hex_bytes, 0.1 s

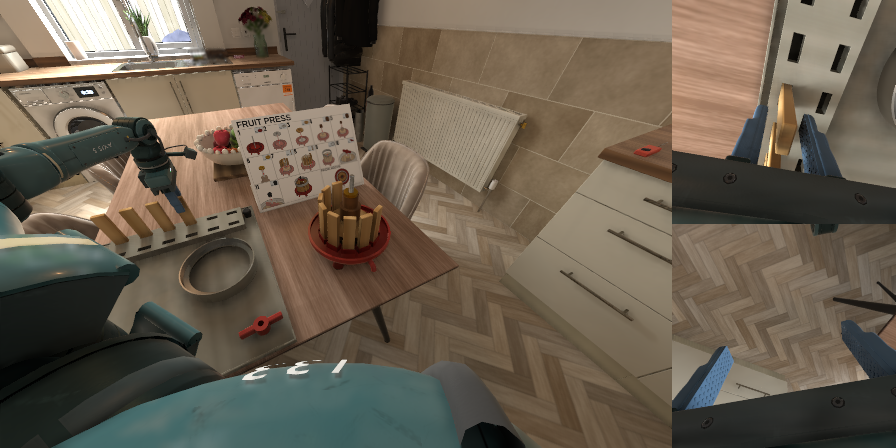R 447 164 33, 0 100 0, -90 0 43, 110. L -454 403 514, 0 100 0, 43 0 -90, 33. Base. Head 26 43. Camera 506, 0 68 73, 100 0 0

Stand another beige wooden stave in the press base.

800800800800800800000800800800800800800FFD800800800800800
